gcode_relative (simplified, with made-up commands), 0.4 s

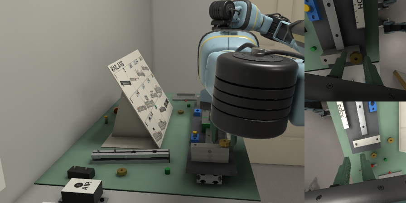R 371 -381 1065, 0 0 -100, 100 0 0, 22. L 377 76 971, 0 0 -100, -92 38 0, 36. Base. Camera 425 764 1268, 18 -94 -28, -98 -17 -3

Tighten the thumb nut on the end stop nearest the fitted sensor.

T2 G91 G1 X0.0 Y0.0 Z0.0 A0.1 B0.0 C44.4 S36.1
